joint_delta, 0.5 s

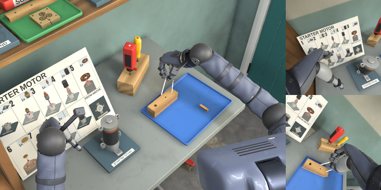R joints 59 37 -41 81 49 -70 14, 694 -248 172, 10 3 -99, 97 24 10, 2, tips 15 38 125, 24 55 125, 7 54 125, -10 40 63, -21 40 57. L joints 41 23 -15 109 31 -97 48, 595 182 208, 9 -38 -92, -97 -24 0, 96, tips 15 12 123, 21 -106 124, 4 -106 125, -13 -107 122, -28 -104 102. Torso joints 736. Base. Camera -82 304 1145, 57 -33 -75, -49 -87 1

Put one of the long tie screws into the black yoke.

R565436466585459383626498t500502499i500498500m500499500r500500500l501500501 L502500500500500498500500 T498
